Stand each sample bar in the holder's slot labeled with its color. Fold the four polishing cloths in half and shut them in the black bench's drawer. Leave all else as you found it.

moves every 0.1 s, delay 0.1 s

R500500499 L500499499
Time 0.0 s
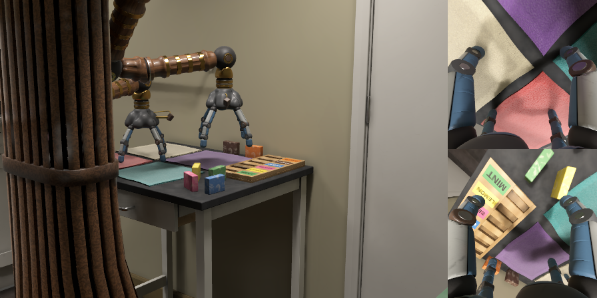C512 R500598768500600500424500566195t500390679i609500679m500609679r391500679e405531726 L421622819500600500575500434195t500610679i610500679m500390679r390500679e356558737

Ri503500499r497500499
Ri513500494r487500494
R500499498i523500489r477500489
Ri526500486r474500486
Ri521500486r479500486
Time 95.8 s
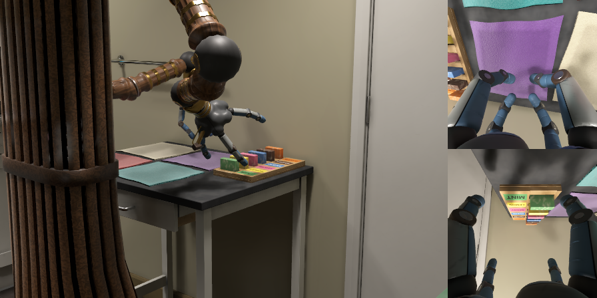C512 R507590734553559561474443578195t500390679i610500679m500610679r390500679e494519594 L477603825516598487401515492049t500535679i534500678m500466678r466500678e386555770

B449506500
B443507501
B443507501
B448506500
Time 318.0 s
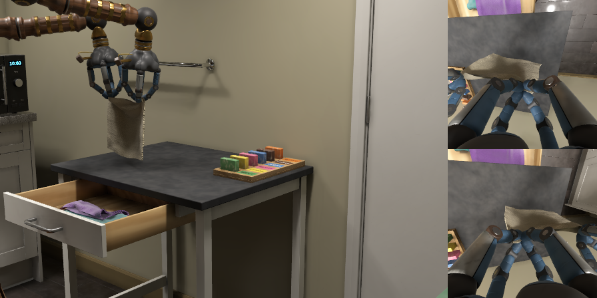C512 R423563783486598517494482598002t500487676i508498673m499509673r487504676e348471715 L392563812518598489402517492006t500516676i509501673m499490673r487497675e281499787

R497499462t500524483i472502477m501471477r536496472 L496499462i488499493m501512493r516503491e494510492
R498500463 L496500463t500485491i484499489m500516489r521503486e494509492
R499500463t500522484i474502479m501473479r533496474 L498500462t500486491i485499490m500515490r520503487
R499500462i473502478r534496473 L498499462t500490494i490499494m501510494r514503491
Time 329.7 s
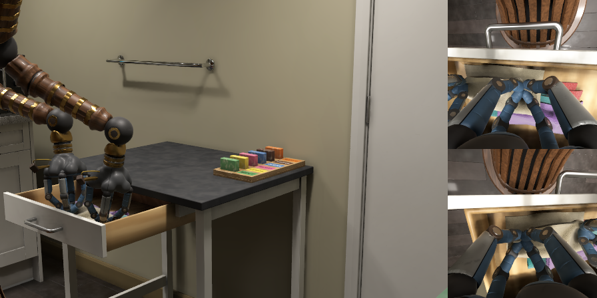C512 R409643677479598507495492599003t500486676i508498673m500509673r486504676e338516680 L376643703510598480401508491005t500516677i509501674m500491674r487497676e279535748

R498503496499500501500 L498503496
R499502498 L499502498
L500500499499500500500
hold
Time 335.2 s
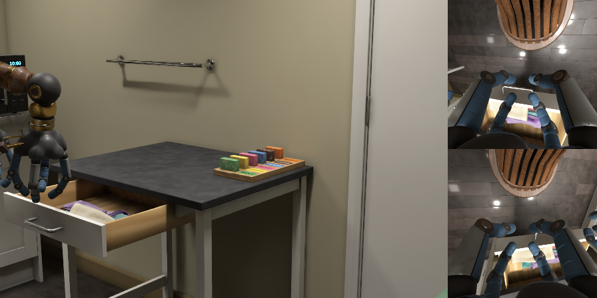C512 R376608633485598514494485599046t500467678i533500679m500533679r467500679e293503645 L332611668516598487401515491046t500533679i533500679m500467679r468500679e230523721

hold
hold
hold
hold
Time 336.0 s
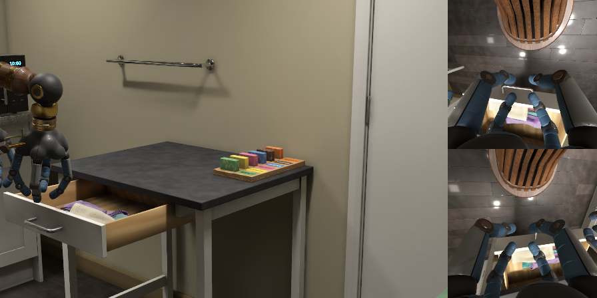C512 R377608634484598513494486599046t500467678i533500679m500533679r467500679e293503646 L333612669515598486401514491046t500533679i533500679m500467679r468500679e230523722

L503505498503500499500t500497499i494500498m500505498r505500498
L504509497505500499500t500487494i480500491m500519491r519500491
L505512497506500499500t500496500i496500500m500504500r504500500
L507515497507499498500t500499502i500500503m500499503r499500503
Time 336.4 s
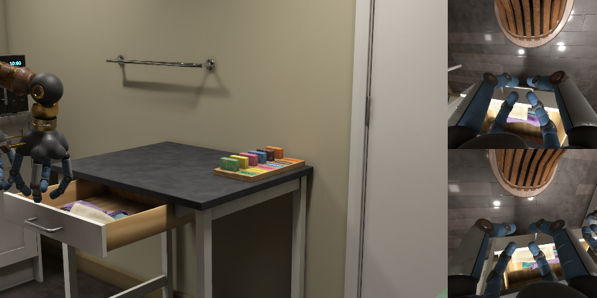C512 R377608634484598513494486599046t500467678i533500679m500533679r467500679e293503646 L334615669516598491402516492027t500525676i521500675m500478674r479500674e231524720

L508517498508499498500t500502503i503500504m500496504r496500504
L509518498509499498500t500497501i497500501m500502501r502500501
L509519497509499498500t500495500i495500500m500504500r504500500
L509519498509500498500t500495500i495500500m500505500r504500500
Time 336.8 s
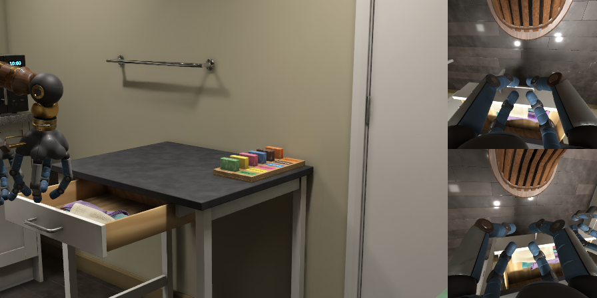C512 R377608634484598513494486599046t500467678i533500679m500533679r467500679e293503646 L338623669519598503402519493029t500524679i522500679m500476679r476500678e236529716

L509518498508500497500t500495500i495500500m500505500r504500500
L509518497508499497500t500495500i495500500m500505500r504500500e517506496
L508519498509499497500t500495500i494500500m500505500r504500500e523504501
L509519500509499497500t500495500i494500500m500505500r505500500e523504501
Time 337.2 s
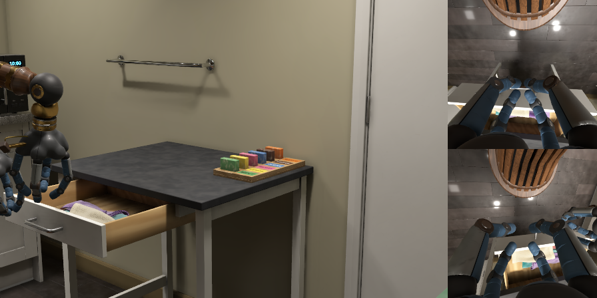C512 R377608634485598513494486599046t500467678i533500679m500533679r467500679e293503646 L342631669523596515403524494017t500518679i517500679m500481679r481500679e242533712

L509518500508499496500t500495500i494500499m500505500r505500500e520504498
L508518500508500496500t500495500i494500499m500505500r505500500e518504496
L507518501508500496500t500495500i494500500m500506500r505500500e517505494
L507518501508499496500t500494500m500506500r505500500e516506492
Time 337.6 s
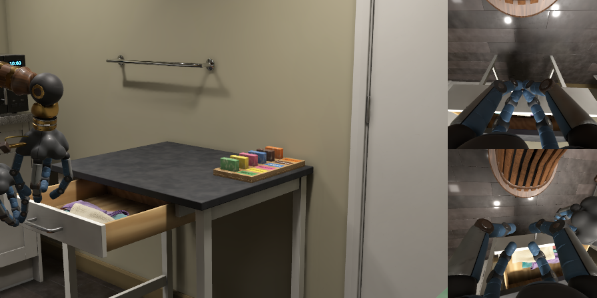C512 R377608634484598513494486599046t500467678i533500679m500533679r467500679e293503646 L346640670528592527404529497006t500512680i511500680m500486680r486500679e251534711

L507518502507499496500t500494499m500507499r506500500e513507489
L507516502506499496500m500507498r507500499e509506488
L506513501506500497500t500492496i490501495m500510495r508500496
L504509501505500498500
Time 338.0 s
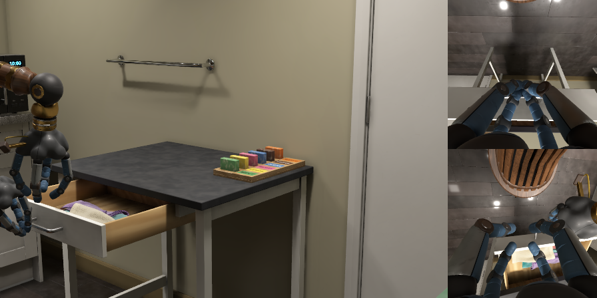C512 R377608634484598513494486599046t500467678i533500679m500533679r467500679e293503646 L349647672532587537406535499003t500511681i511499682m500488682r488500681e257537706

L502506500503500498500
L501503499i491500495
Lt500493496
hold
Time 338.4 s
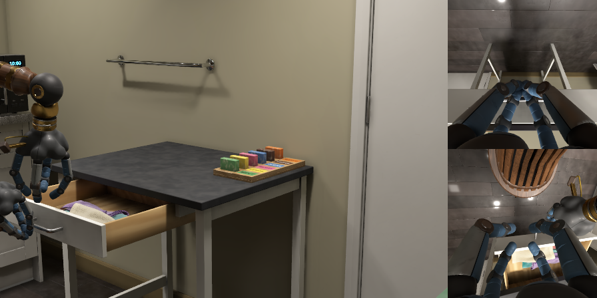C512 R377608634484598513494486599046t500467678i533500679m500533679r467500679e293503646 L350650672534585540407537500002t500510681i510499681m499488681r488500680e258539703

Li492500495
Lt500494496m500509495
Li492499495
L502499501r507499496
L504500504
L505500506t500494497m499508495
L506500506i493499496r506499496
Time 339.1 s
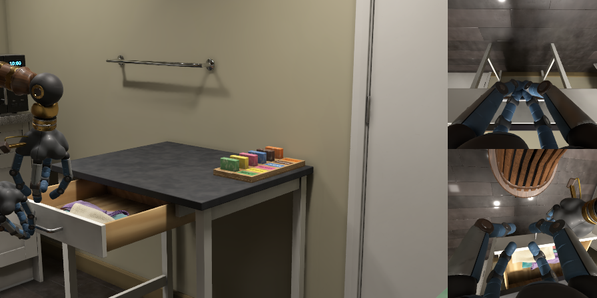C512 R377608634484598513494486599046t500467678i533500679m500533679r467500679e293503646 L351650673534585540407537500002t500510680i510499680m499488681r488500680e258539703

L507499507
L508499508t500495497
L510499512i493499496
L512499514i493499496m498506497r505498497
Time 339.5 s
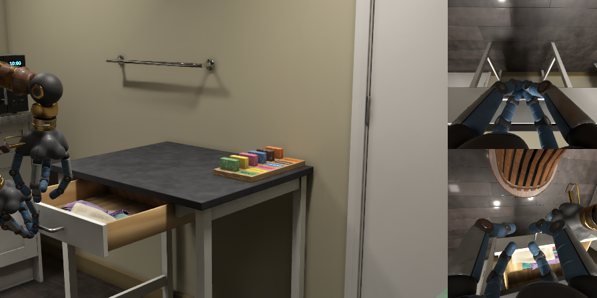C512 R377608634485598513494486599046t500467678i533500679m500533679r467500679e293503646 L354650676534585540407537500002t500511680i511500680m500490680r489501679e259539704

L514500516
L515500518i493499496
L515499518t500495496i493500496
L516500519m497505496r504497497
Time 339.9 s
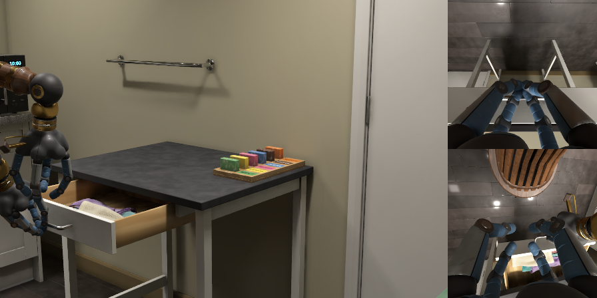C512 R377608634484598513494486599046t500467678i533500679m500533679r467500679e293503646 L359650682534585540407537500002t500511680i511500680m500490680r489501679e261538705

L517500520t500495497
L517500521i494500496
L517500521
L516500521t500495497m497504498
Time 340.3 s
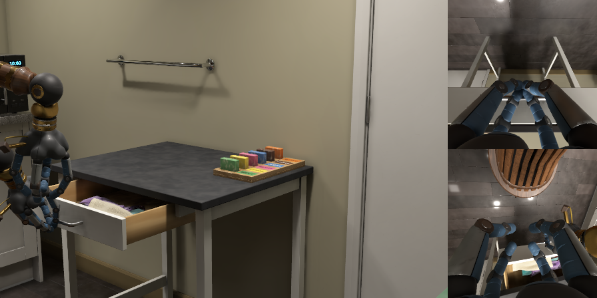C512 R377608634484598513494486599046t500467678i533500679m500533679r467500679e293503646 L365650689534585540407537500002t500512679i511500680m499490679r489501678e263538705

L516500520i494500497
L516500521r503496498
L517500521r503497498
L517500521m498504498
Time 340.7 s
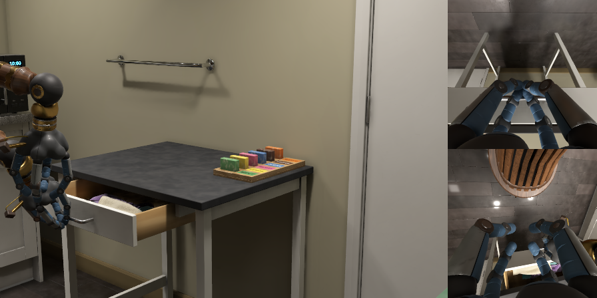C512 R377608634485598513494486599046t500467678i533500679m500533679r467500679e293503646 L372650697534585540407537500002t500512679i511500680m499490679r489501678e266537706

L516500521t500496498i495500497
L516500521i495501497
L516500521
L516500521m498503498r502497499
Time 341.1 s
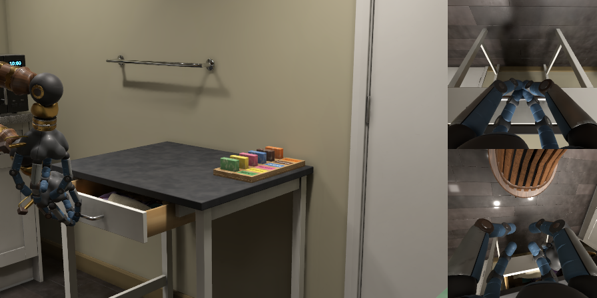C512 R377608634485598513494486599046t500467678i533500679m500533679r467500679e293503646 L378650704534585540407537500002t500512679i511501679m500490679r489501678e270537706

L516500520t500496497
L515500520
L514500519m499503498r502498499
L514500518t500496498
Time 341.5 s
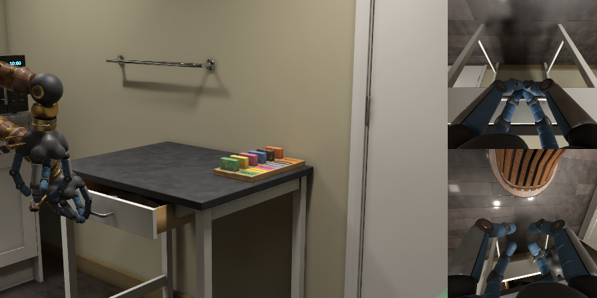C512 R377608634485598513494486599046t500467678i533500679m500533679r467500679e293503646 L385650712534585540407537500002t500512679i511501679m500490678r489501678e275536707

L513500517i495501497
L511500516m499502498r501498499
L510500514t500496498
L509500513t500497498
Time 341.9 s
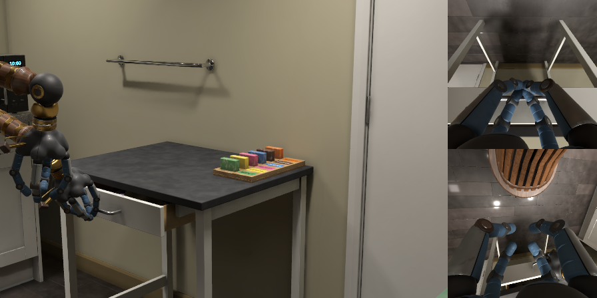C512 R377608634484598513494486599046t500467678i533500679m500533679r467500679e293503646 L390650717534585540407537500003t500512679i512501679m500490678r489501678e279535708

L508500512
L507500511i496501497r501497499
L506500509r500497499
L505500508t500497498
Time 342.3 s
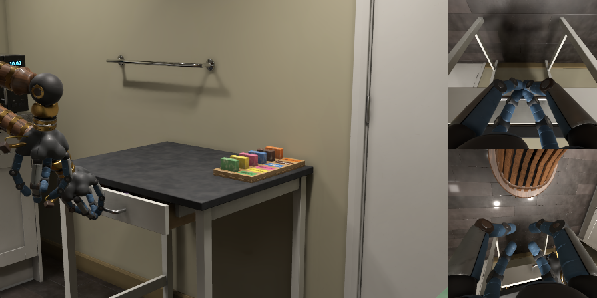C512 R377608634484598513494486599046t500467678i533500679m500533679r467500679e293503646 L393650721534585540407537501003t500512679i512501679m500490678r489501677e282534708

Lm499502499
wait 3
Lm499501499
Lr500497500
Lm500501499
Lt500498498
Li496502498
Lr499497500
hold
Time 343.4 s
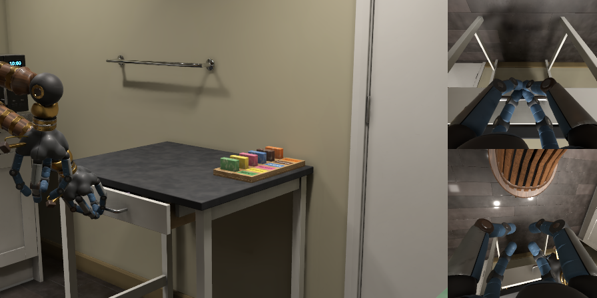C512 R377608634484598513494486599046t500467678i533500679m500533679r467500679e293503646 L393650722534585540407537500004t500513678i512502678m501490677r489501676e283534709

Li496501498
L501499503
hold
hold
hold
hold
Lt500497499
hold
hold
hold
hold
hold
hold
hold
hold
hold
hold
Lm500500499r499496500
hold
hold
Lr499496501
hold
hold
hold
hold
hold
hold
hold
hold
Li497501498
hold
hold
hold
hold
hold
hold
Li496501498
hold
hold
hold
hold
hold
hold
hold
hold
hold
hold
hold
hold
hold
hold
hold
hold
hold
Lt500497499
hold
Lr499496500
hold
hold
hold
hold
Lr499495501
hold
hold
hold
hold
hold
hold
hold
Lt500497498
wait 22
L503499503
L505499503
L506498503r500495500
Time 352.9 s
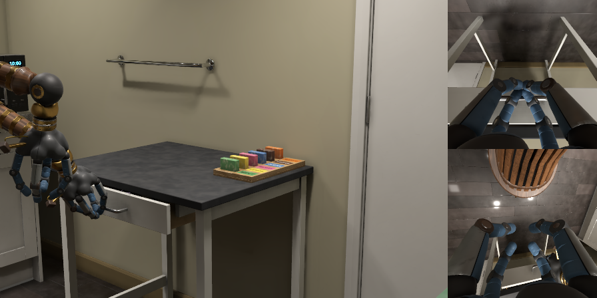C512 R377608634484598513494486599046t500467678i533500679m500533679r467500679e293503646 L393650722534585540407537500004t500513678i512501678m501489677r490501677e283534709

L506498504r500495500
L506498505
L505499505
L505499505
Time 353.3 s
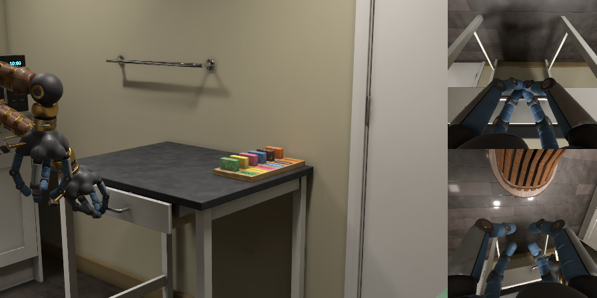C512 R377608634484598513494486599046t500467678i533500679m500533679r467500679e292503646 L395650724534585540407537500004t500513678i512502678m501489676r489501677e285533709

L505499505
L505499505
L505499505e508496504
L505499505e508496504
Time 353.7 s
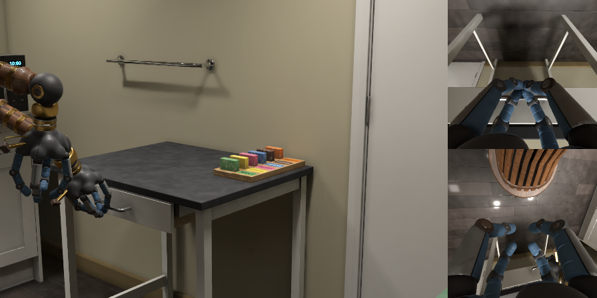C512 R377608634484598513494486599046t500467678i533500679m500533679r467500679e292503646 L396650725534585540407537500004t500513678i512502678m501489676r489501677e286533709

L505499505t500496499e508497503
L505499505
L505499505
L505499505
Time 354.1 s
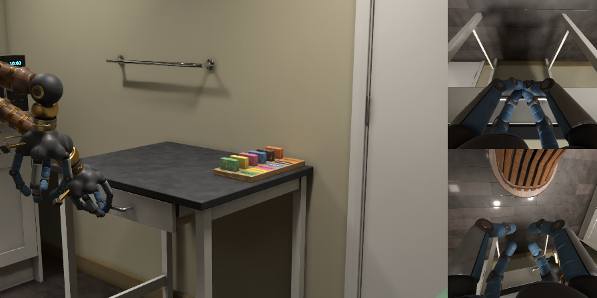C512 R377608634484598513494486599046t500467678i533500679m500533679r467500679e292503646 L398650727534585540407537500004t500512679i512501678m501489676r489501677e288532710

L505499505
L505499505
L505499505
L505499505
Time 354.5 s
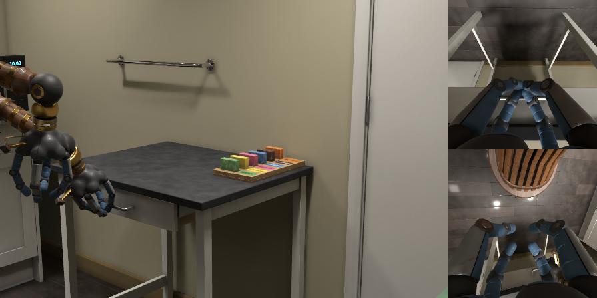C512 R377608634484598513494486599046t500467678i533500679m500533679r467500679e292503646 L399650728534585540407537500004t500512679i512501678m501489676r489501677e290531710

L506499506
L507499507
L508499508
L500500499500500500500i496500498
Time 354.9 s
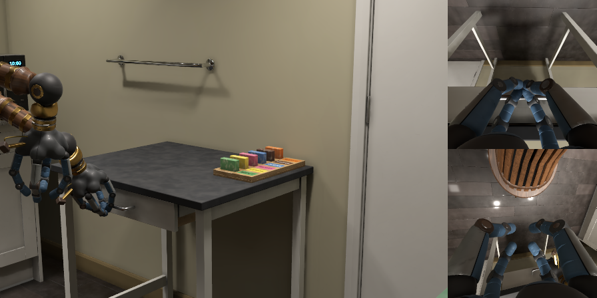C512 R377608634485598513494485599046t500467678i533500679m500533679r467500679e292503646 L399650728534585540407537500003t500513679i513503679m502491676r490503676e291531710

L499500499
Lr500494500
hold
hold
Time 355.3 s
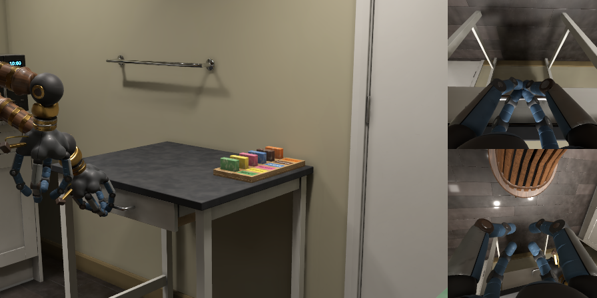C512 R377608634484598513494486599046t500467678i533500679m500533679r467500679e293503646 L399650728534585540407537499004t500513679i512502679m502489676r490501677e290531710

hold
hold
hold
hold
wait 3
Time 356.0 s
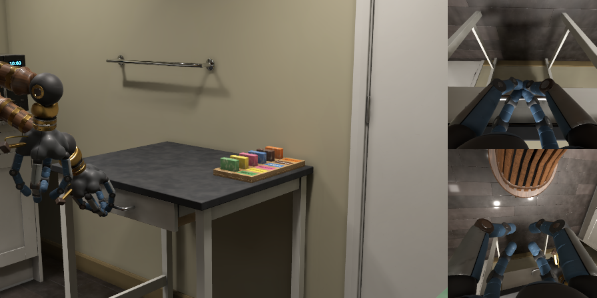C512 R377608634484598513494486599046t500467678i533500679m500533679r467500679e292503646 L399650728534585540407537499004t500513679i512502679m501489677r489501677e290531710

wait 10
Lm498501500
hold
hold
hold
hold
hold
hold
hold
Rt500498500i502500500m500502500r498500500 L498498498
Rt500497500i504500500m500504500r497500500 L494497495500501500500
Rt500496500m500504500r496500500 L488497491m499502499
Ri503500500m500503500 L482496486501501500500
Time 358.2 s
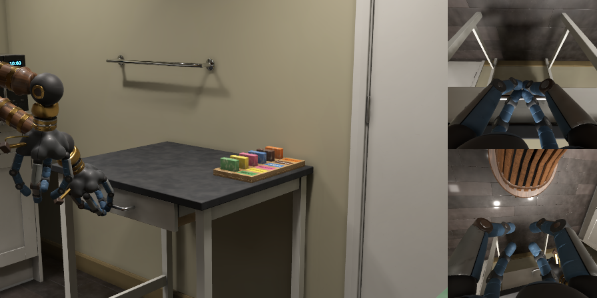C512 R377608634484598513494486599051t500465678i535500679m500535679r465500679e292503646 L397649727534585540407537500005t500512679i512501679m501488678r488498678e288532710

Rt500497500i504500500m500503500r496500500 L477494483501501500500t500500499i500502499m499500500r499497500e476504502
Rt500497500m500503500 L475493481t500506500i506502500m499494501r494497501
Rt500496500i504500500m500504500r496500500 L474490483499500501500t500513500i514502501m499486501r487498501
Rr497500500 L474487485497501502500t500509500i511501501m499490501r491499501
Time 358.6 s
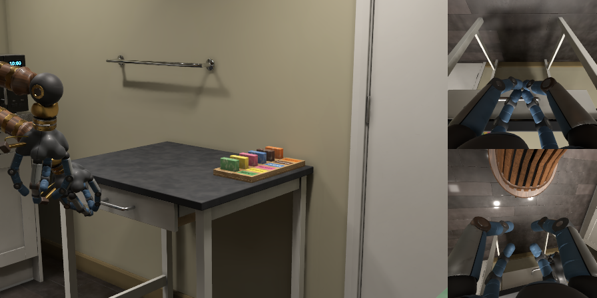C512 R377608634484598513494485599059t500461678i539500679m500539679r461500679e292503646 L387647720535585540407537501012t500516678i515502678m500484678r484495678e277534711

Rt500496500i504500500m500505500r496500500 L474484490496501503500t500509500i511500501m500490501r490501501
L473481492495500504500t500506500i507499500m500494500
Rt500496500i505500500m500505500r495500500 L473479493494500504500t500509500i509499500m500491500r491502500e478487521
Rm500503500 L473479493494500504500t500505500i505499500m500495500r495502500
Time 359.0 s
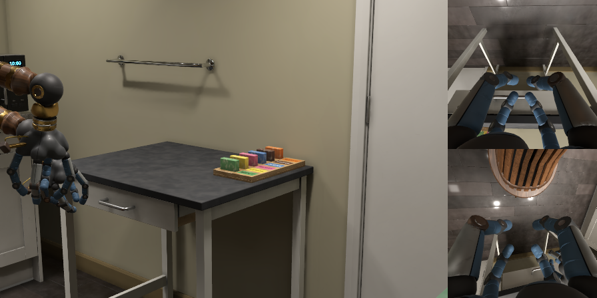C512 R377608634484598513494486599068t500456678i543500679m500544679r457500679e293503646 L375639715532589534406534500035t500527678i528502679m500472679r473496679e264532715

Rt500496500i505500500m500504500r495500500 L473479494494500504500t500507500i507499500m500492500r492502500
L474479493494501505500i504499500m500496500r495501500
Rt500496500i504500500m500504500r496500500 L474479493494501505500t500508500i508499500m500492500r491501500
L474479493494500504500t500504500i504499500m500496500r496501500
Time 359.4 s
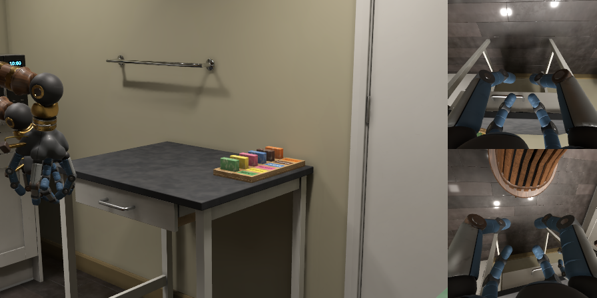C512 R377608634484598513494486599076t500452678i548500679m500548679r452500679e293503646 L364630712527593526404529498051t500535678i535501679m500465679r465498679e254526724

Rt500496500i504500500m500505500r496500500 L473479494494500504500t500507500i508500500m500492500r492501500
Rm500503500 L473479494494501505500t500503500i504500500m500496500r496501500
Rt500496500i505500500m500505500r495500500 L474479493494501505500t500508500i508500500m500492500r492501500
Ri503500500m500503500r497500500 L476480494494500504500t500503500i503500500m500497500r496500500
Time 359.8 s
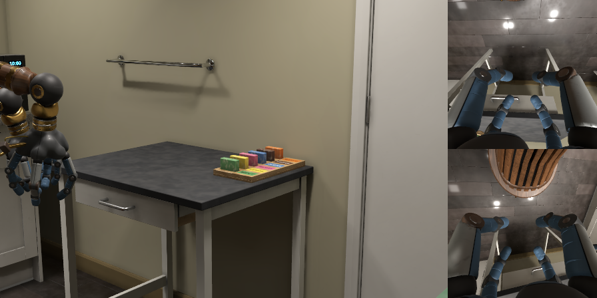C512 R377608634484598513494486599085t500448678i552500679m500552679r448500679e293503646 L352621709522596517403523497065t500542678i542501679m500458679r458499679e245520730

Rt500496500i504500500m500504500r496500500 L478482495495500504500t500507500i507499500m500493500r493500500
L481485495496500503500t500503500i503499500m500497500r497500500
Rt500495500i505500500m500505500r495500500 L487489496496500502500t500507500i508500500m500492500r492500500
L491492498497500502500t500511500i512500500m500488500r489500500
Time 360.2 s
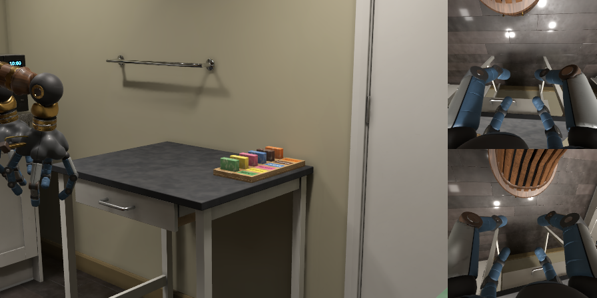C512 R377608634484598513494486599094t500443679i557500679m500557679r443500679e293503646 L342614707518598510402519495078t500549678i549500679m500451679r451500679e238514734

Li510500500m500490500
Ri501500500m500501500r499500500 L499498499
hold
hold
hold
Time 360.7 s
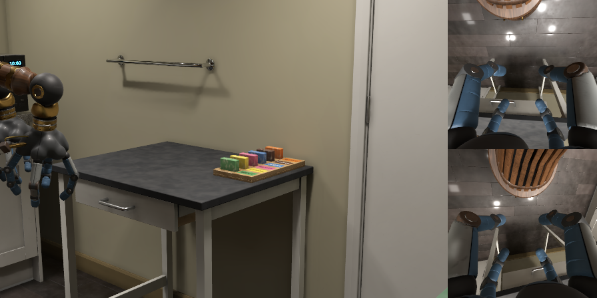C512 R377608634484598513494486599100t500440678i560500679m500560679r440500679e293503646 L341613707517598508402517495099t500560678i559500679m500441679r441500679e236513735

hold
hold
L501500499
hold
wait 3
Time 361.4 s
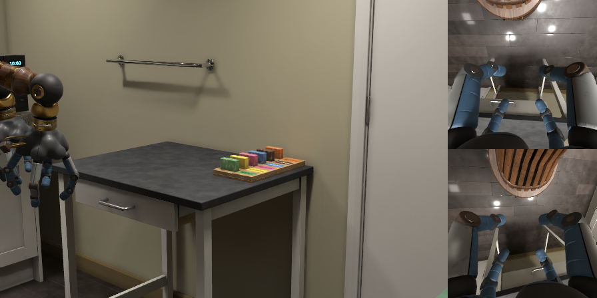C512 R377608634484598513494486599100t500440678i560500679m500560679r440500679e293503646 L341613707517598508402517495099t500560678i559500679m500441679r441500679e236513735

hold
L500499499
hold
hold
